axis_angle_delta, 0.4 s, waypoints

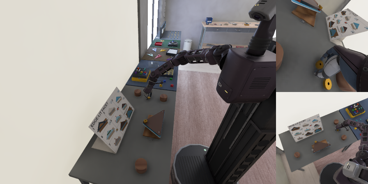R 463 -378 758, 0 0 -100, 64 77 0, 23, tips 13 14 104, 13 64 105, 6 36 62, -8 34 56, -18 33 50. Base. Camera 526 560 1501, 2 -81 -59, -100 -1 -3

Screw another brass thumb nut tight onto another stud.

position: 0.0 0.0 0.0; rotation: -0.76 -0.64 0.07 0.1; gripper: 1.5; thumb: 0.0 0.5 0.0; index: 0.0 -0.6 0.0; middle: 0.0 0.0 0.0; little: 0.0 0.0 0.0
base: 0.0 0.0 0.0
